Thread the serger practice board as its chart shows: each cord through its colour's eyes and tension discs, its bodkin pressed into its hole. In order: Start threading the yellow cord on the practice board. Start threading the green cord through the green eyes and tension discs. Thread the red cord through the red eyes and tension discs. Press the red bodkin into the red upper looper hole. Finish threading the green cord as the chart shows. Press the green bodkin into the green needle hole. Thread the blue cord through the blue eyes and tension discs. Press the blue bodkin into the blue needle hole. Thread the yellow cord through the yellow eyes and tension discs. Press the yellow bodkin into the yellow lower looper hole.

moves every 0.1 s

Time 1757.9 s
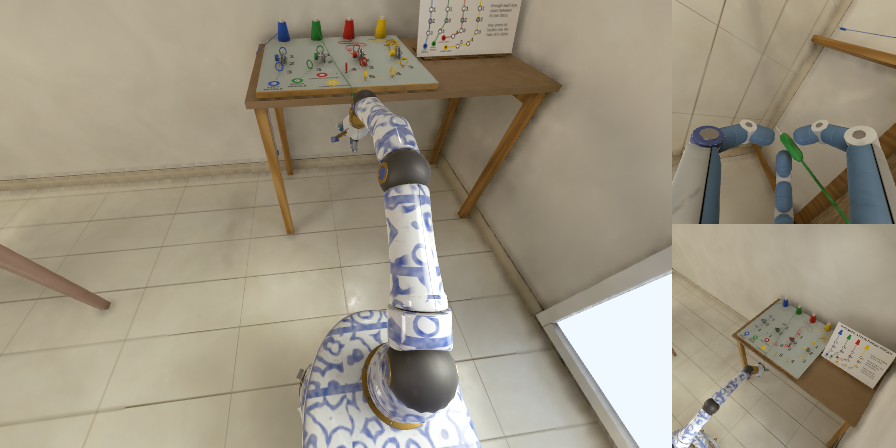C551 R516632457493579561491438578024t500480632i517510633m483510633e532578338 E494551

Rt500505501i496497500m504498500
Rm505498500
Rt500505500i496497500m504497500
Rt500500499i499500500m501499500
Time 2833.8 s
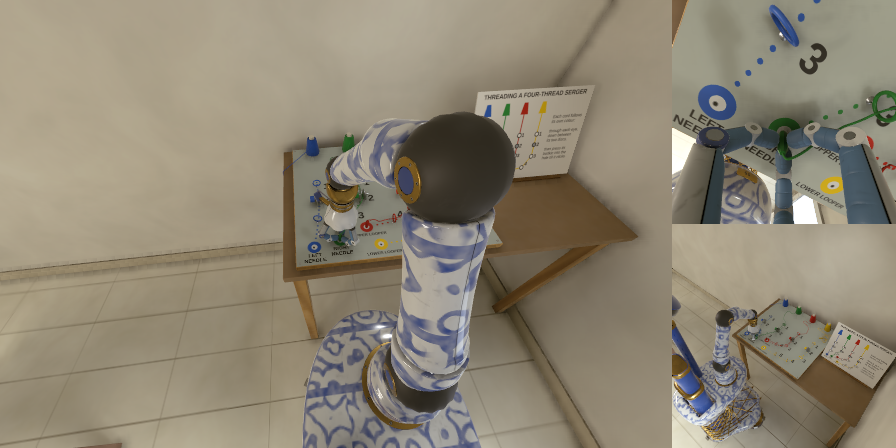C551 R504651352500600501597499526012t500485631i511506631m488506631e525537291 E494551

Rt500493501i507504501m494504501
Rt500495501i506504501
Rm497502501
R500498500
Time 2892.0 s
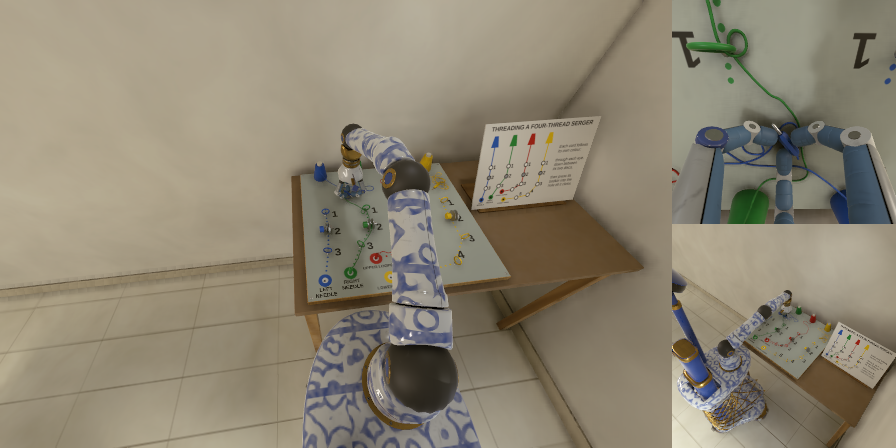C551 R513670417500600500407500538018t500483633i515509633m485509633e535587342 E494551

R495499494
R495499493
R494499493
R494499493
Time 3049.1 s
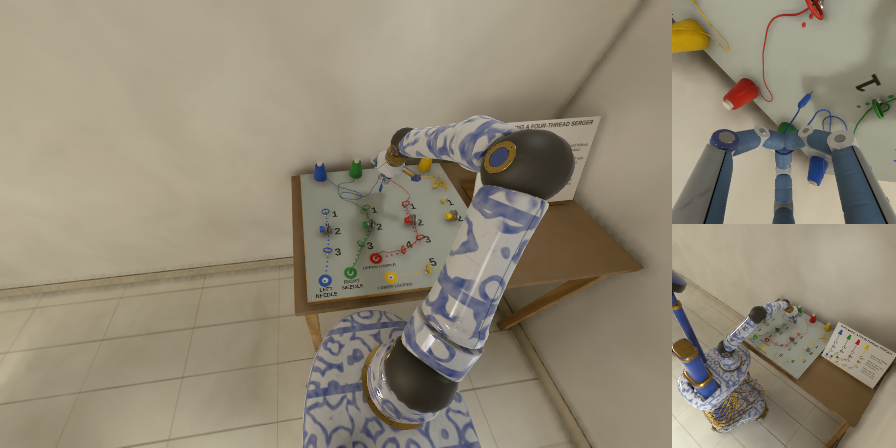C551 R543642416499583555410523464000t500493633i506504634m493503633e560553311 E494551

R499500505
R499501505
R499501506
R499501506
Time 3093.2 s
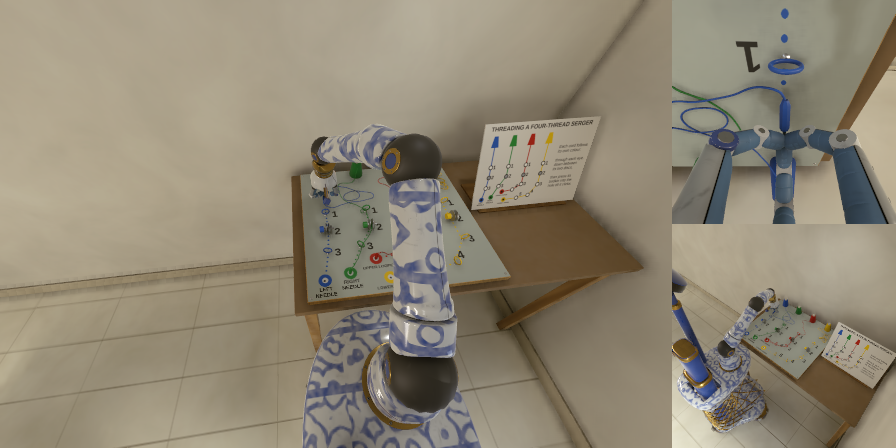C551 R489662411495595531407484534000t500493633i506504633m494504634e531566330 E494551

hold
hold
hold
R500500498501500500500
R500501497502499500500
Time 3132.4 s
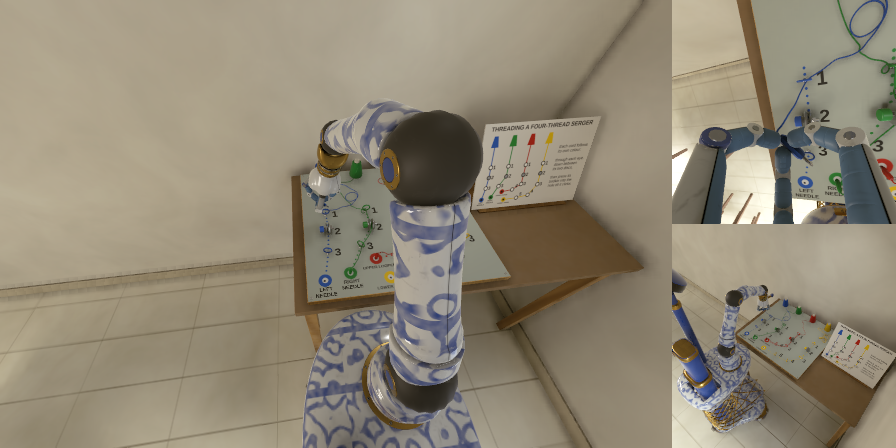C551 R488638376480597514581525446010t500487631i512506632m488506632e523541299 E494551

R509493490498502497500
R509493490
R508494489
R508495489
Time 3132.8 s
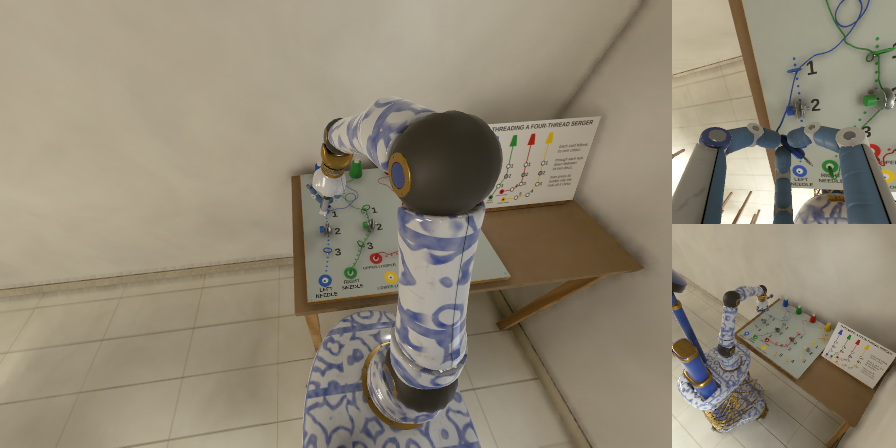C551 R492635371482597513581523445010t500487631i512506632m488506632e524539294 E494551

R508496488
R507497487
R506499487
R506502487
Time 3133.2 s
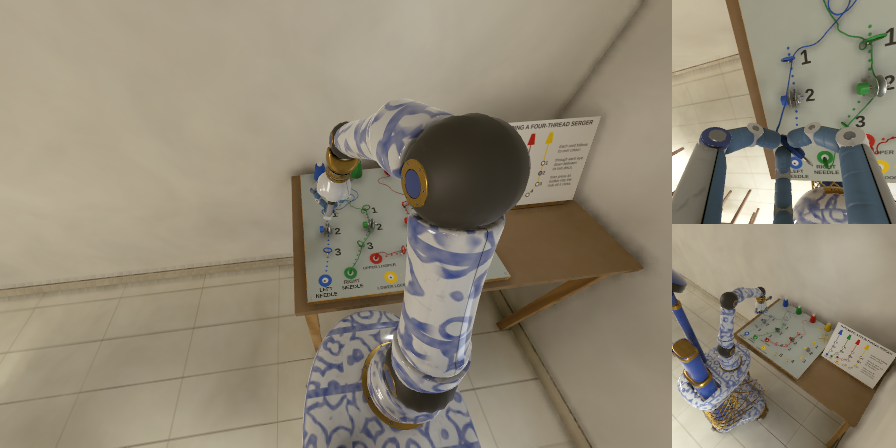C551 R495634366481597513581523445010t500487631i512506632m488506632e526537289 E494551

R505504487
R503507488
R502509490
R502511491
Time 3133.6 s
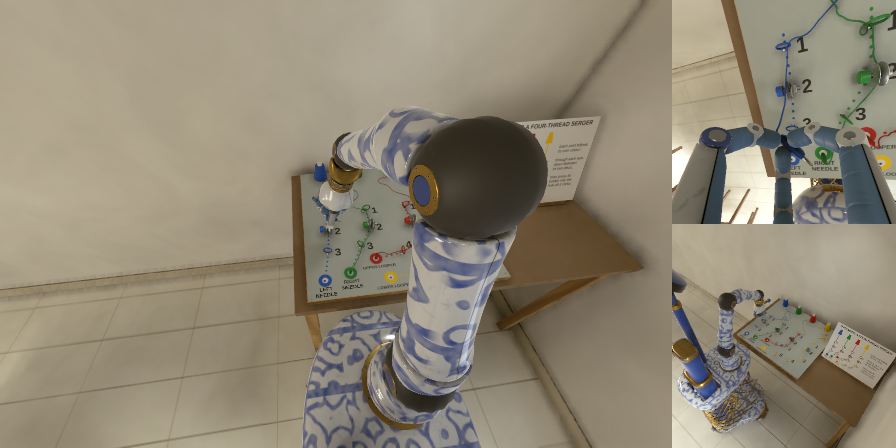C551 R496638361481597513581522445010t500487631i512506632m488506632e527536286 E494551

R501512491
R500513492
R500513493
R500513494
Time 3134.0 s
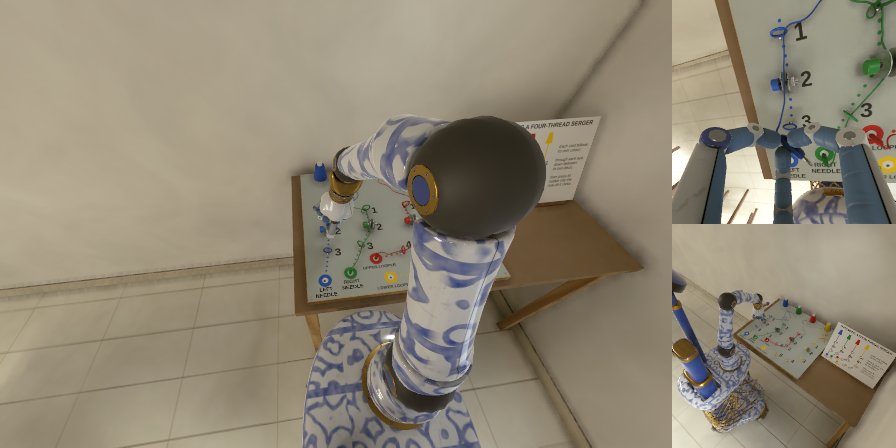C551 R496644358482597513581522445010t500487631i512506632m488506632e527536286 E494551

R500513495
R500514495
R501514495
R501513496
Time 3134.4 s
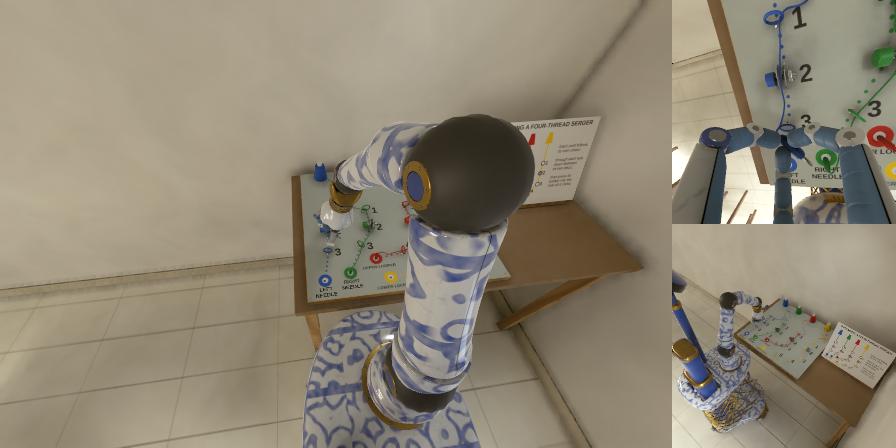C551 R496650355482597513581522445010t500487631i512506632m488506632e526536288 E494551

R501512498
R501511498
R500509498
R500508498
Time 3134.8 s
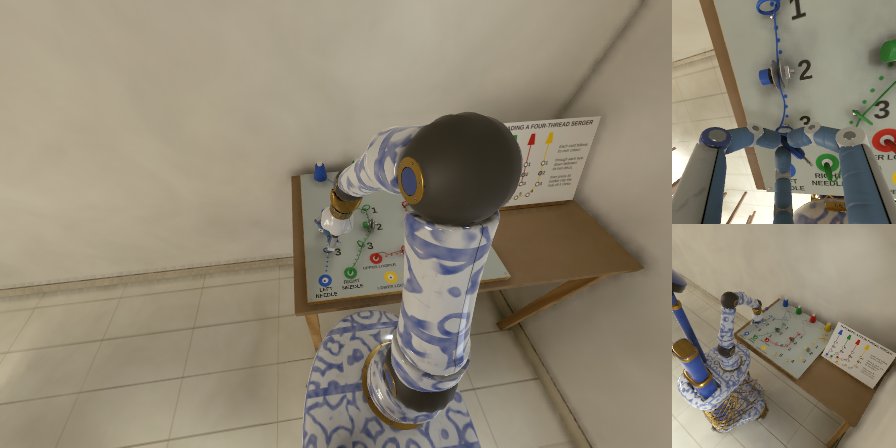C551 R496654355482597513581522445010t500487631i512506632m488506632e526537290 E494551

R500507499
R501504500
hold
hold
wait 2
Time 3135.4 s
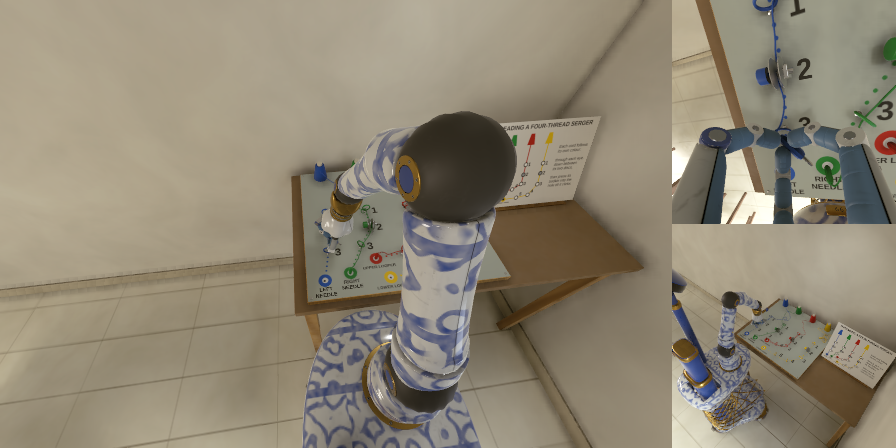C551 R497656354482597513581522445010t500487631i512506632m488506632e525538292 E494551

R501501502500497500500
R502503504500493501500
R502505505499489501500
R502506505499487502500
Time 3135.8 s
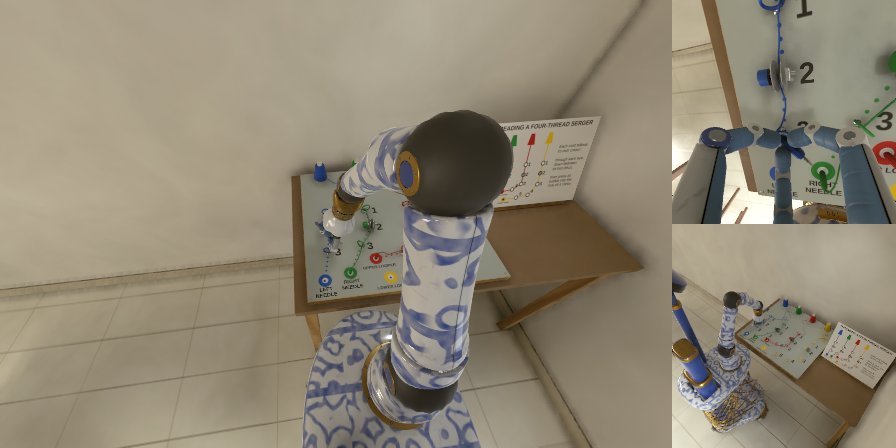C551 R497657356480597510585523453010t500487631i512506632m488506632e526539295 E494551

R502506505500486502500
R503506506500485502500
R503506506500485502500
R503507505500486503500e512507515
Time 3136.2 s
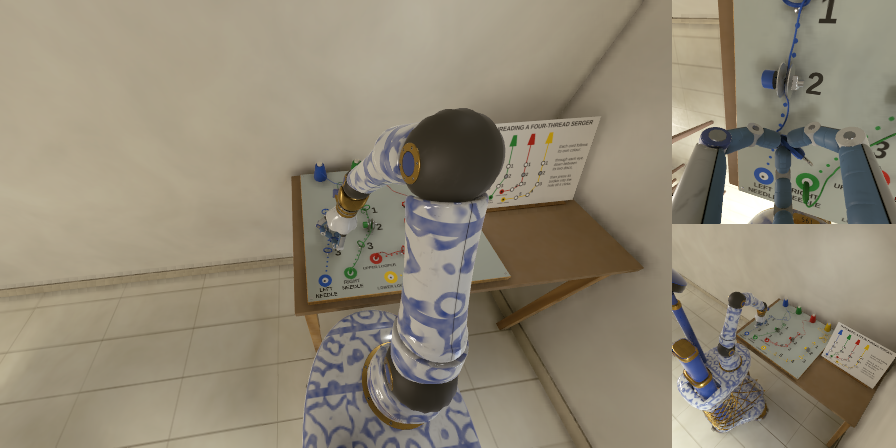C551 R498660358475597504593525473010t500487631i512506632m488506632e529541301 E494551

R503506505500486503500
R503506505500486503500
R502507506501486503500
R503507506501486504500
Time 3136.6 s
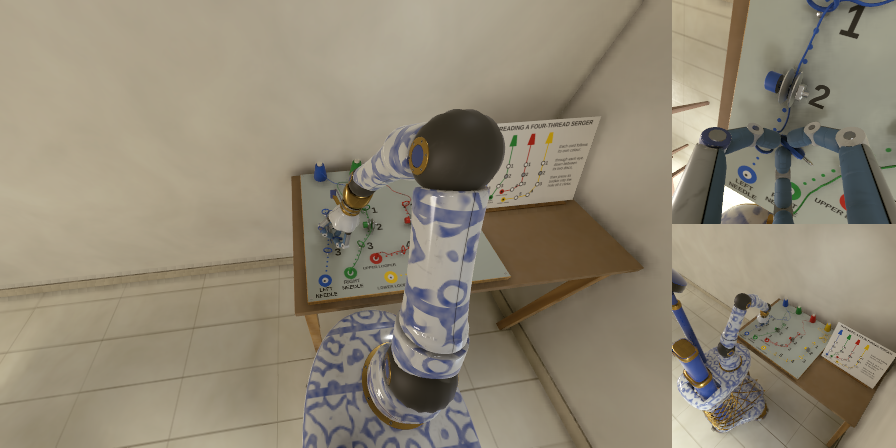C551 R499663360470596499595529494010t500487631i512506632m488506632e533545307 E494551

R503507506501486504500
R503507505501486504500
R502507505501486504500
R502508505501488503500
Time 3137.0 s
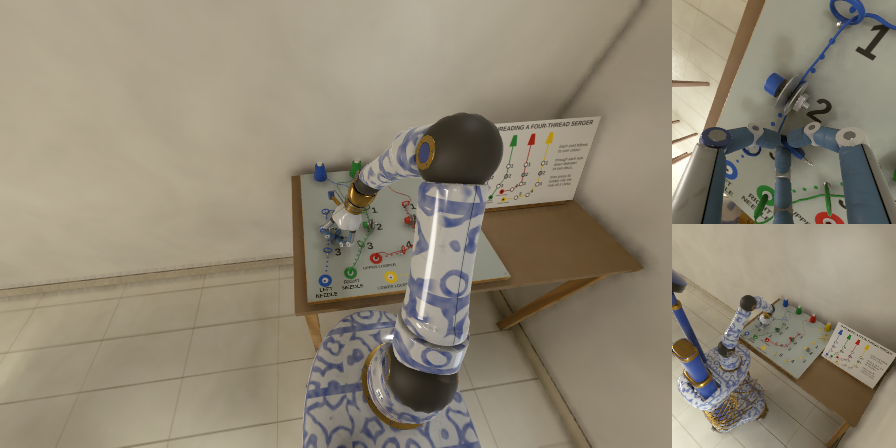C551 R500666362466594493592535515010t500487631i512506632m488506632e538549313 E494551

R502507504501491503500
R502505503501495502500
R501503502
R500501500500499500500
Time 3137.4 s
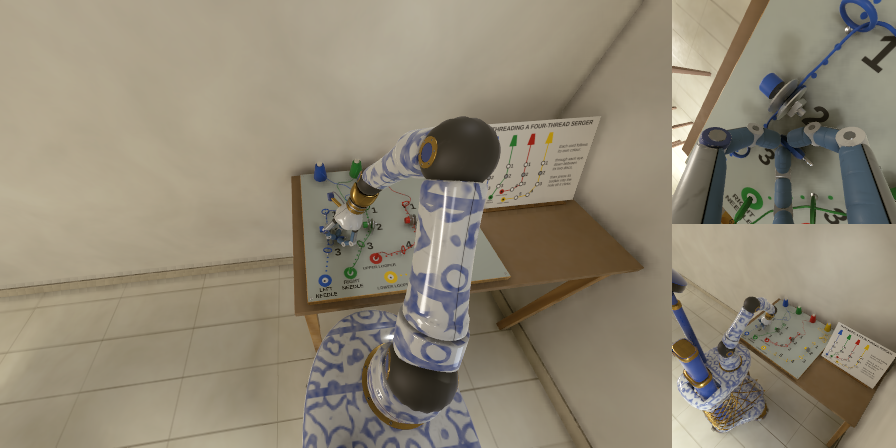C551 R501669364464593491590537524010t500487631i512506632m488506632e540551316 E494551

hold
hold
hold
R500501500
R500502500
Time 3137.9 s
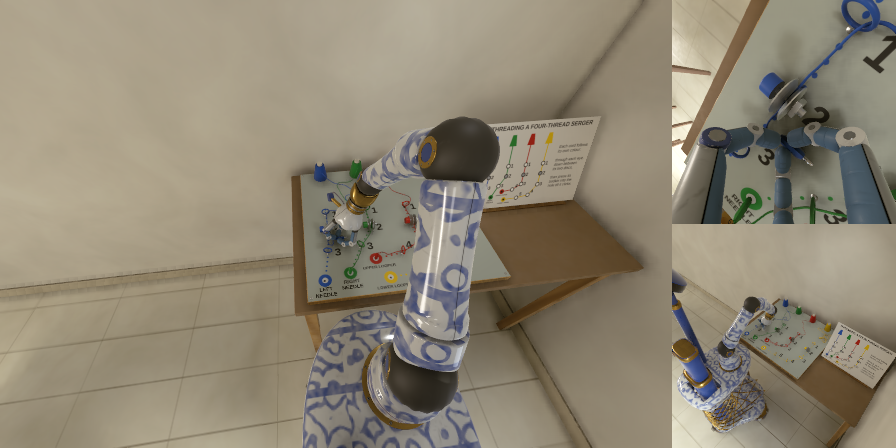C551 R501669364464593490590537524010t500487631i512506632m488506632e540552316 E494551

R500503500
R500503500
R500503500
R500503500
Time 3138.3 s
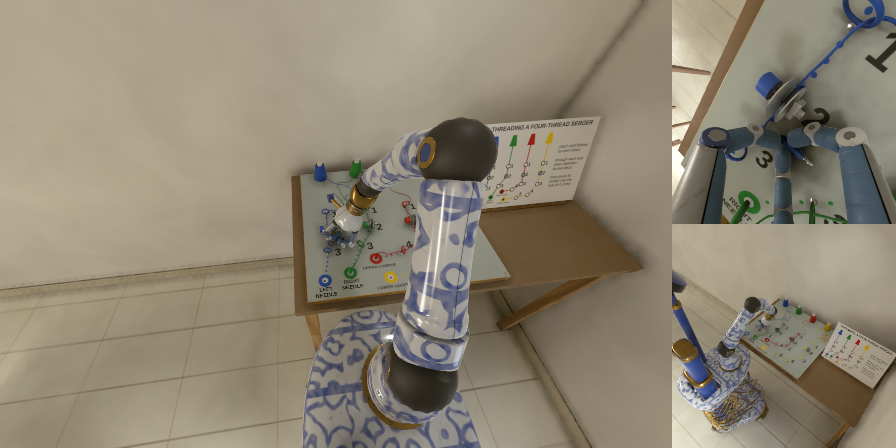C551 R501670364464593490590537524010t500487631i512506632m488506632e540552317 E494551

hold
hold
hold
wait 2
R500501500
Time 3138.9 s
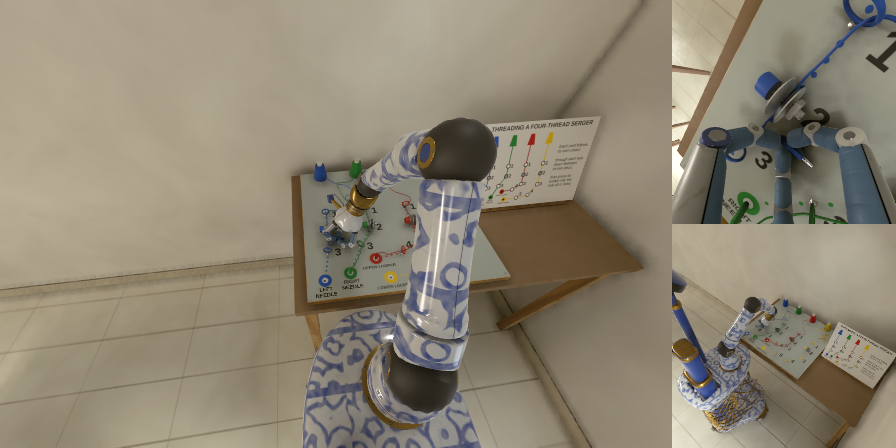C551 R501671364464593490590537524010t500487631i511506632m488505632e540552317 E494551

hold
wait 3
Rt500499501i500501500m501501500
Rt500498501i501502501m499502501
Ri502502501
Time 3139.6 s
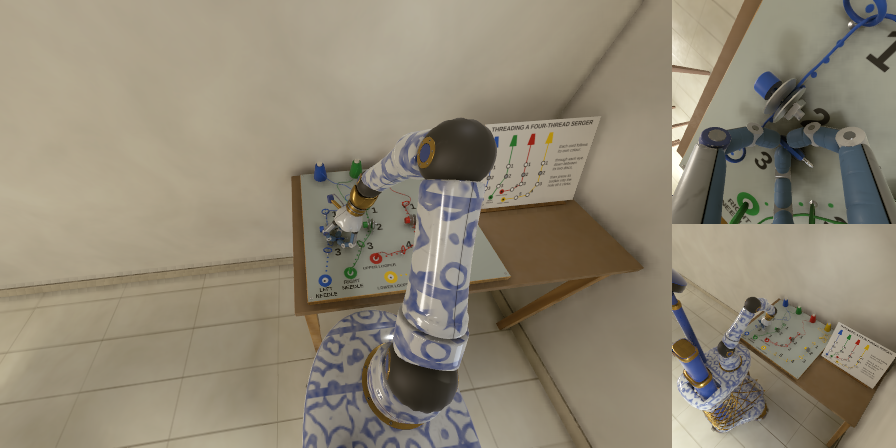C551 R501671364464593490590537524011t500486632i512506632m488505632e540553318 E494551

Rm498503501
hold
Ri502502500
Ri502502501m499502501
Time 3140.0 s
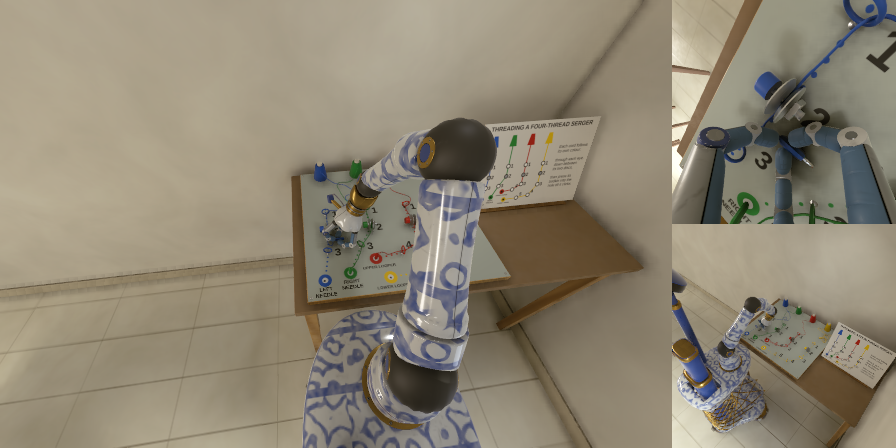C551 R501671364464593491590537524014t500485632i513507632m487507632e540553317 E494551

Rm499502501
Rm499503501
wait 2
Rt500498500i503502501m497503501
Ri503503501
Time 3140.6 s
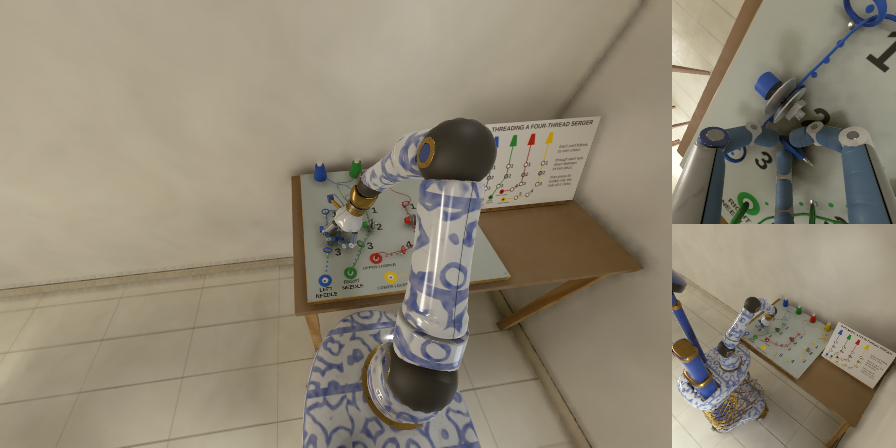C551 R501671364464593490590537524015t500485632i514508632m487508632e540553317 E494551

Rm496503502
hold
hold
hold
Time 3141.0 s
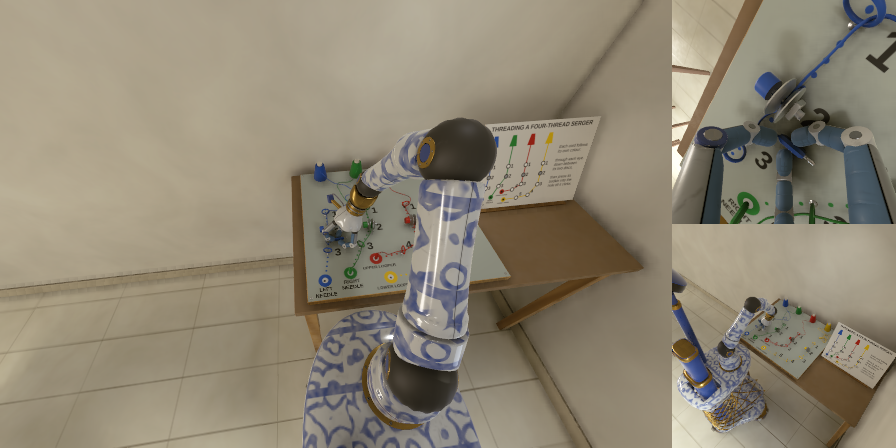C551 R501671364464593491590537524018t500483632i515509632m486509632e540553317 E494551

hold
hold
R500500500
Ri502501502
Rm497502502
hold
Rt500498500i503501501m496502502
hold
hold
Rm497502502
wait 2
R500499500
R500498500i501501500
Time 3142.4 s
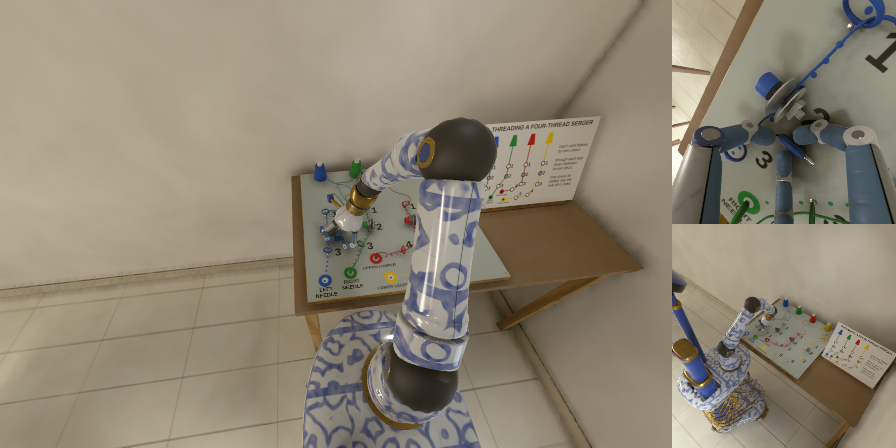C551 R501670364464593490590537524023t500481632i518510633m483510633e540552317 E494551

R500495500i499500499
R500492500m499501500
R500490500m502499498
R500489500
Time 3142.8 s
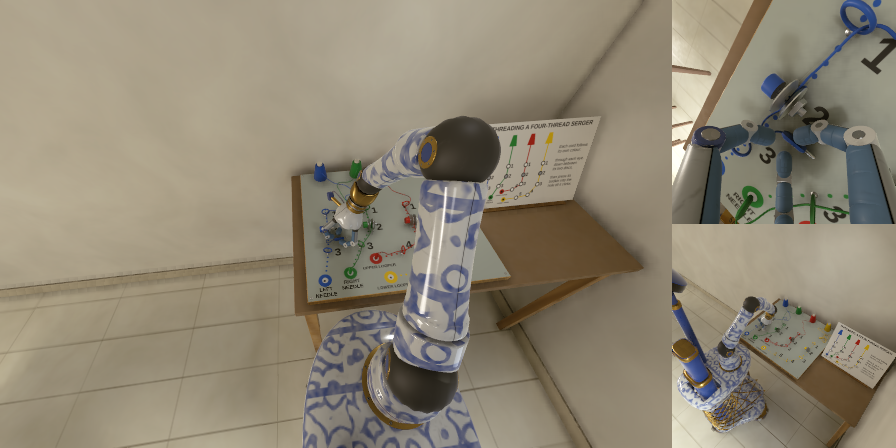C551 R501667364464593491590537524024t500481632i517510633m481511634e540551315 E494551

R500488500
R500487500
R500488500m501499500
R500489500
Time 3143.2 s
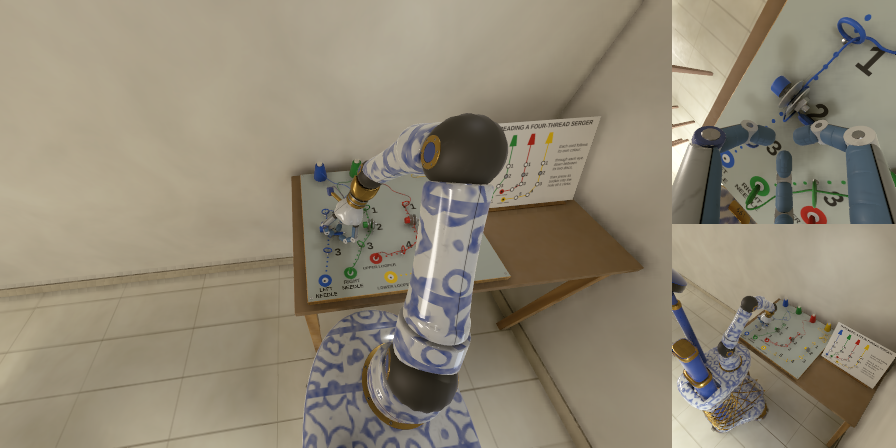C551 R501662364464593491590537524023t500481632i517510633m483510633e539548312 E494551

R500490500
R500491500
hold
R500498500
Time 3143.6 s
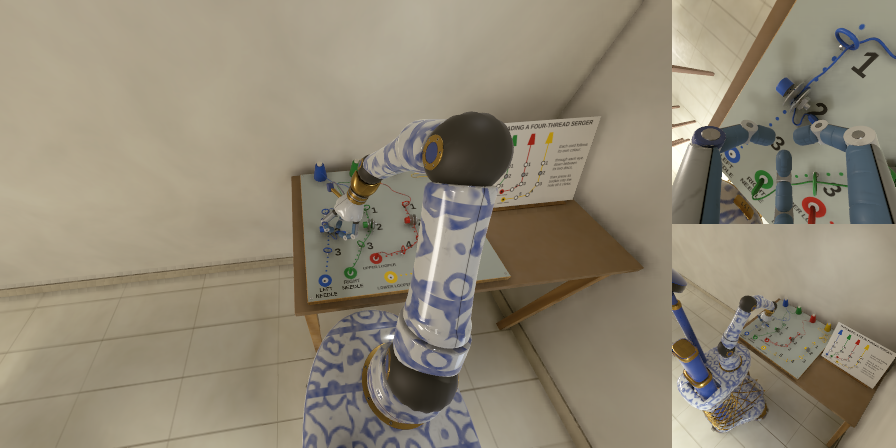C551 R501658364464593491590537524022t500481632i517510633m484509633e539547310 E494551

hold
hold
hold
hold
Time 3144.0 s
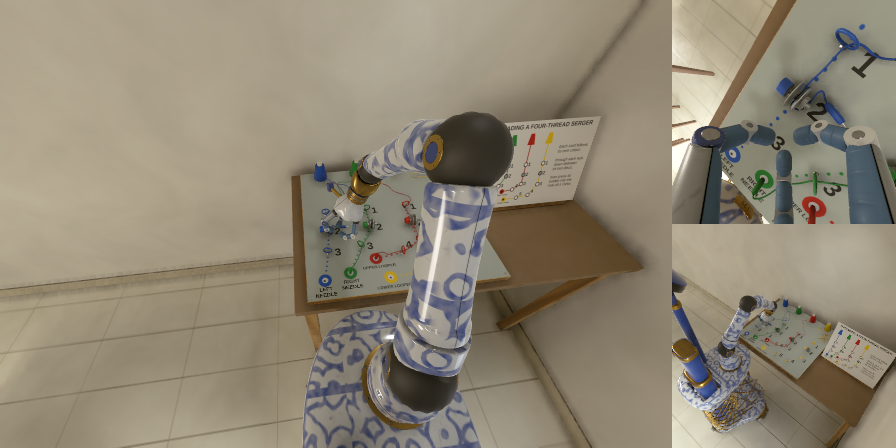C551 R501658364464593491590537524022t500481632i517510633m484509633e539547310 E494551

hold
R500500502 B499500500
R499500504 B496499500
R497500506 B493498500
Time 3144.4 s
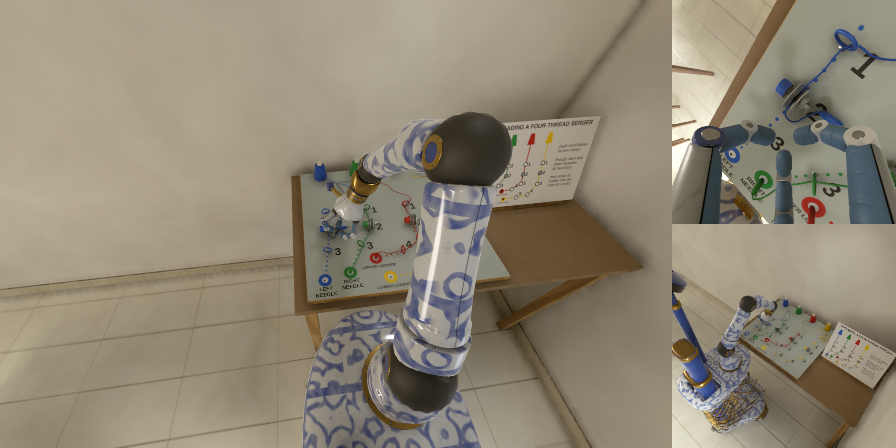C551 R500658364464593490590537524022t500481632i517510633m484509633e539547311 E494551

R497499508 B491498500
R496500511 B490498500
R496500512 B488497500
R495500513 B487496501
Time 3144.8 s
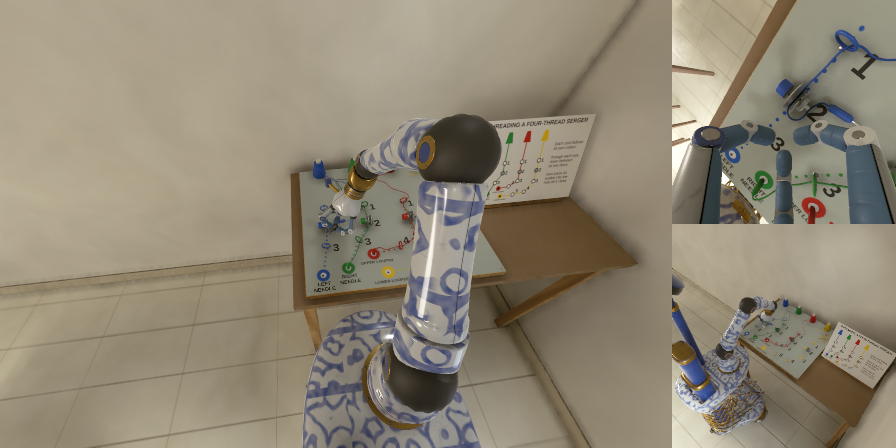C551 R499658369464593490590537524022t500481632i517510633m484509633e538549314 E494551

R495500513 B486496501
R494500514 B485497500
R495499513 B485497500
R495499513 B486496500
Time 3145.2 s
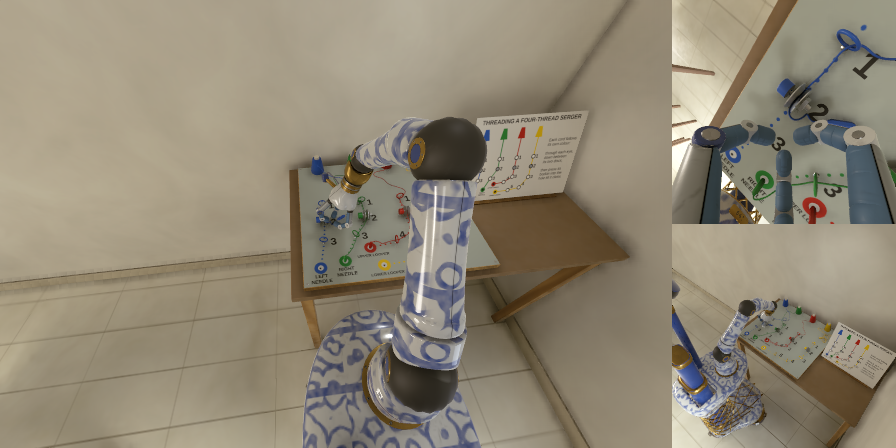C551 R496658375464593490590537524022t500481632i517510633m484509633e537553318 E494551

R495500513 B487496500
R496500511 B488497500
R496500509 B490498501
R497500507 B492498501
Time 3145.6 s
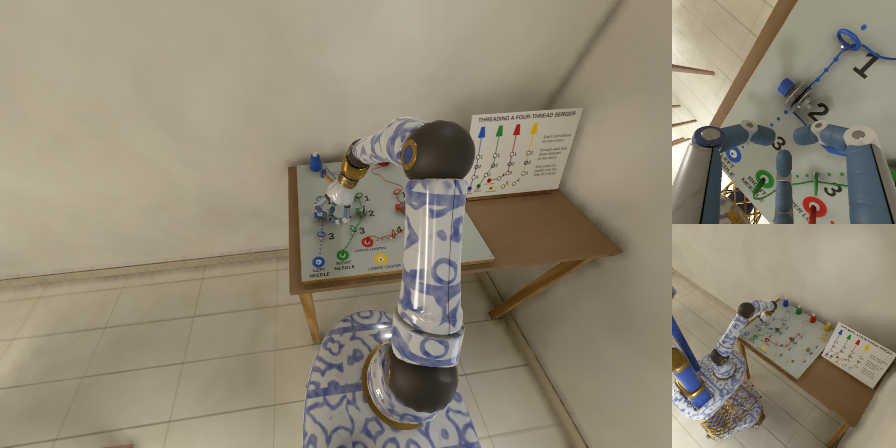C551 R495658380464593490590537524022t500481632i517510633m484509633e535555321 E494551

R498500505 B495499500
R499500503 B497499500
hold
hold
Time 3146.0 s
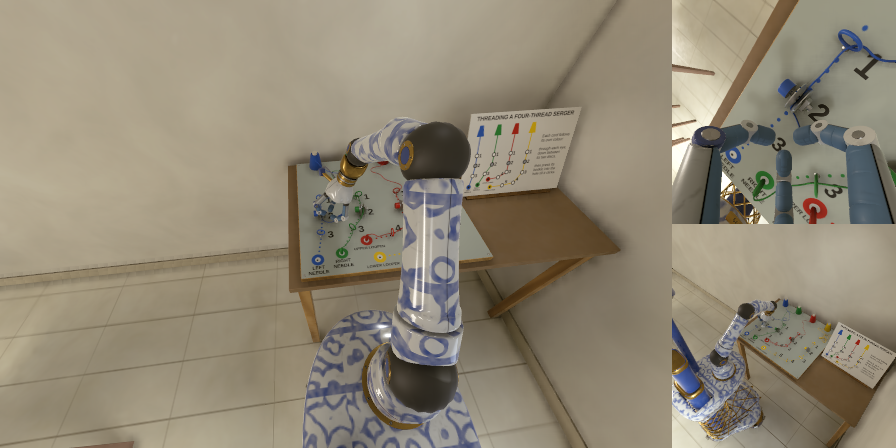C551 R494658381464593490590537524022t500481632i517510633m484509633e535556322 E494551

hold
hold
hold
hold
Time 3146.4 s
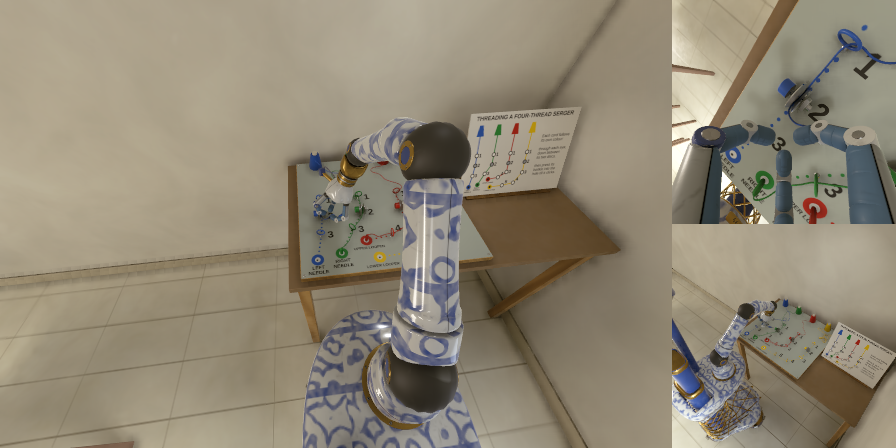C551 R494658381464593491590537524022t500481632i517510633m484509633e535556322 E494551

hold
R500499500
Re500504497
R500499500e500508495
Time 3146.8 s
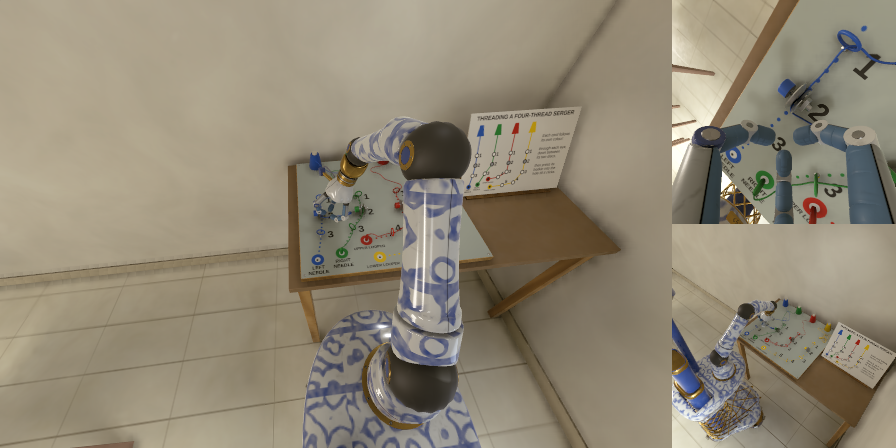C551 R494657381464593491590537524022t500481632i517510633m484509633e535556321 E494551

Re500510493
Re499511493
Re499512493
Re500513493
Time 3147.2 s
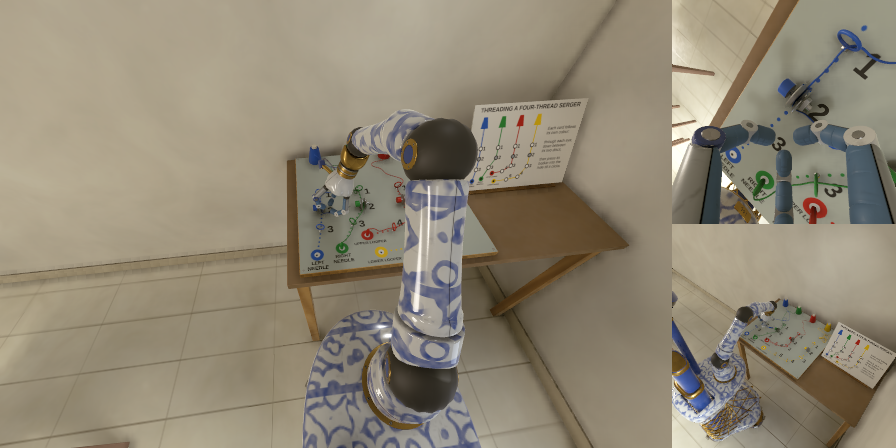C551 R494650381464593491590537524022t500481632i517510633m484509633e535553318 E494551

Re500513494
R500500500e499512494
Re499510495
Re500509497
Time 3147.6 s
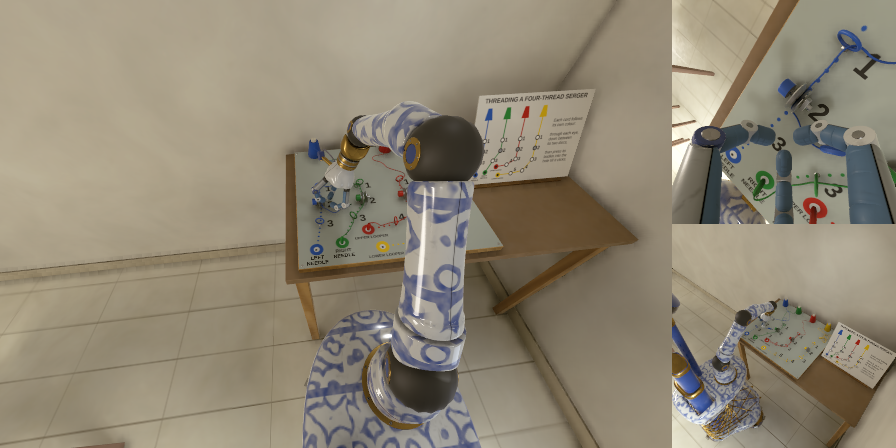C551 R494642381464593491590537524022t500481632i517510633m484509633e534551316 E494551

R500500500
hold
hold
hold
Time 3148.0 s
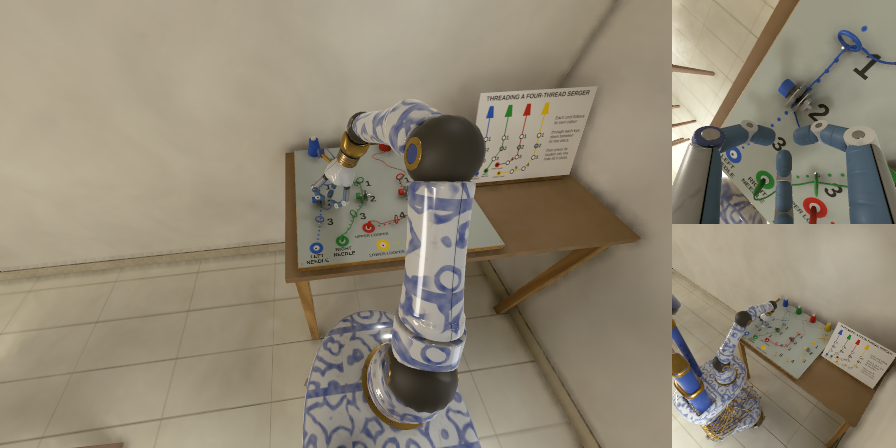C551 R494641381464593491590537524022t500481632i517510633m484509633e534550315 E494551

hold
hold
hold
hold
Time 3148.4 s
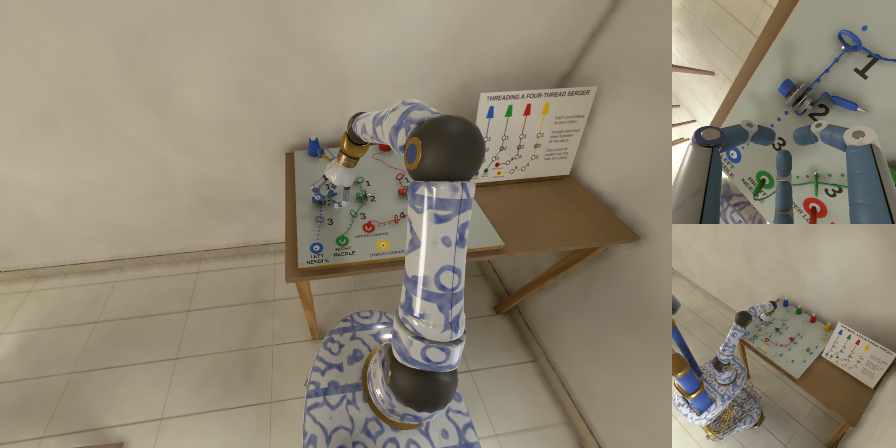C551 R494641381464593491590537524022t500481632i517510633m484509633e534550315 E494551

hold
hold
hold
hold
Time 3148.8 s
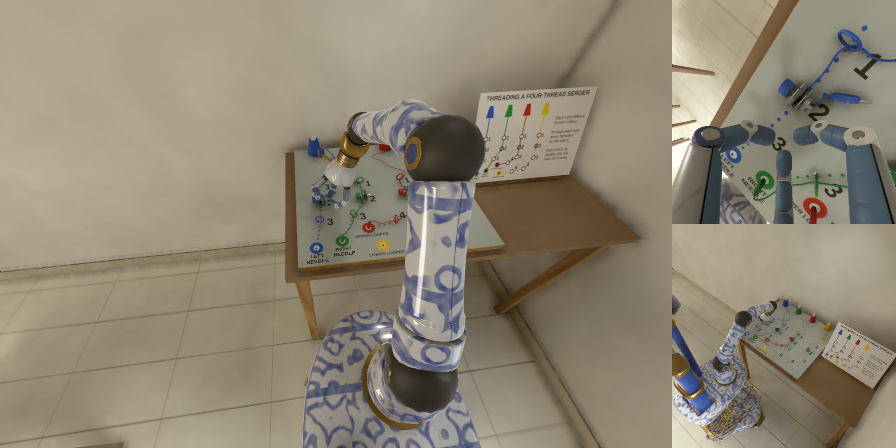C551 R494641381464593491590537524022t500481632i517510633m484509633e534550315 E494551

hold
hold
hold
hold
